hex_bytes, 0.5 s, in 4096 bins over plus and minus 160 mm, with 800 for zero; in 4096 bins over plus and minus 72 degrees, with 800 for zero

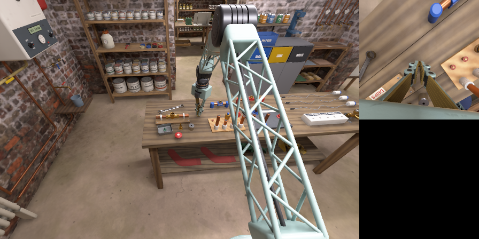R 153 776 915, 0 100 0, 76 0 -64, 6. Camera 815, 0 68 73, 100 0 0

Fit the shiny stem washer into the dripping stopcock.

6996ED42E800800800FF4
